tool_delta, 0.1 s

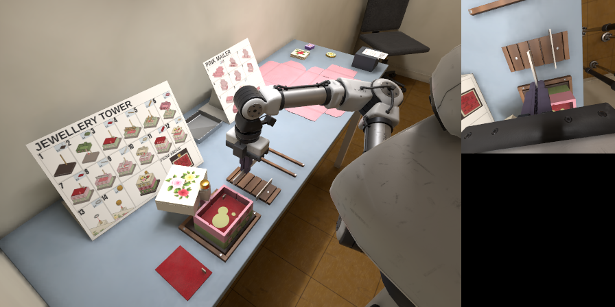R 52 608 575, 0 100 -1, 81 -1 -59, 2. Base. Camera 1525, 1 69 72, 100 -1 0

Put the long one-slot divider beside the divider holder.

R538494539501501500498 B500500500
